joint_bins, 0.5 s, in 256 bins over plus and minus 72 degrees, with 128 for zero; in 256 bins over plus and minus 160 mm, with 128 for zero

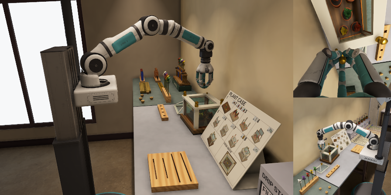R joints -15 55 60 0 66 -95, 729 184 1038, -2 0 -100, -34 94 1, 14, tips 0 -14 146, 15 -4 146, 9 13 146, -9 12 146, -13 -5 146. Torso joints 790. Base. Camera 159 -1136 1430, 14 94 -31, 99 -16 -5

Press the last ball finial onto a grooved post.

129 134 117 128 132 127 26 128 128 128 128 128 128 128 128 128 128 128 128 128 128 128 128 128 128 128
